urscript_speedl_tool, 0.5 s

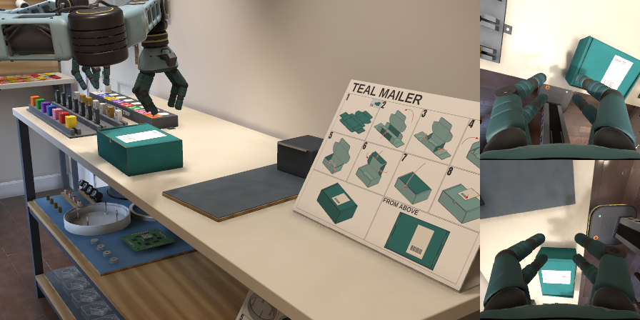R -177 260 1350, 7 100 5, -85 9 -51, 42, tips 19 -29 131, 19 29 131, -19 29 131, -19 -28 131. L -411 261 1690, 20 98 1, 76 -15 -63, 40, tips 18 28 131, 19 -28 131, -19 -28 131, -19 28 131. Base. Camera 1275, 0 28 96, 100 1 0

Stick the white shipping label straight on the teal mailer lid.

speedl(in_tool([0.001, -0.001, 0.001, 0.00, 0.00, 0.00]), a=5) # right
rq_move(159) # right
set_thumb([0.000, 0.000, 0.000]) # right
set_index([0.000, 0.000, 0.000]) # right
set_middle([0.000, 0.000, 0.000]) # right
set_ring([0.000, 0.000, 0.000]) # right
speedl(in_tool([0.001, 0.001, 0.001, 0.00, 0.00, 0.00]), a=5) # left
rq_move(164) # left
set_thumb([0.000, 0.000, 0.000]) # left
set_index([0.000, 0.000, 0.000]) # left
set_middle([0.000, 0.000, 0.000]) # left
set_ring([0.000, 0.000, 0.000]) # left
set_base([0.000, 0.000, 0.000])
